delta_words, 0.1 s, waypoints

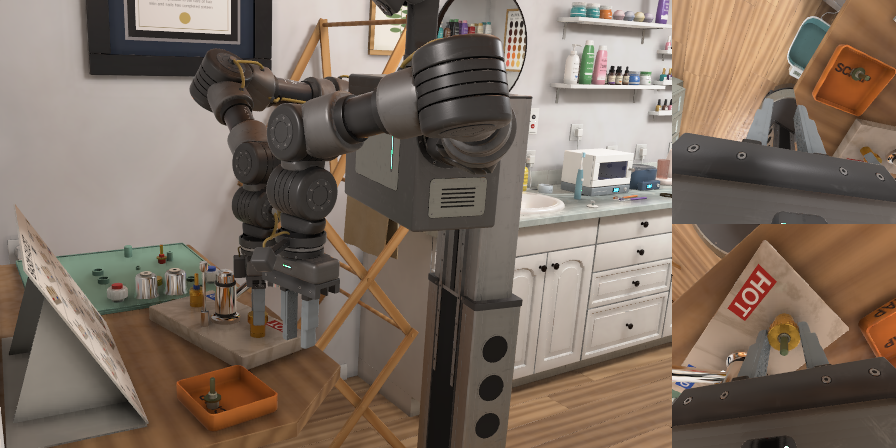R -131 475 1180, 0 100 0, 18 0 -98, 36. L -40 385 884, 0 100 0, -71 0 71, 28. Base. Camera 550, 1 24 97, 100 -3 0

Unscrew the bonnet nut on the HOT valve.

R left 2 tipaway 0 open 12 L left 1 away 1 tipaway 0 B500500500
